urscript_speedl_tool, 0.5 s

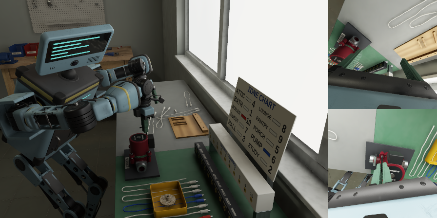R -107 577 1094, 0 100 0, 52 0 -86, 4. L -103 538 1296, 24 94 -25, 71 0 70, 110. Base. Camera 737, -1 40 92, 100 4 0

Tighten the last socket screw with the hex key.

speedl(in_tool([0.002, -0.005, 0.000, 0.00, 0.00, 1.24]), a=5) # right
rq_move(254) # right
speedl(in_tool([0.000, 0.000, 0.000, 0.00, 0.00, 0.00]), a=5) # left
rq_move(0) # left
set_base([0.000, 0.000, 0.000])
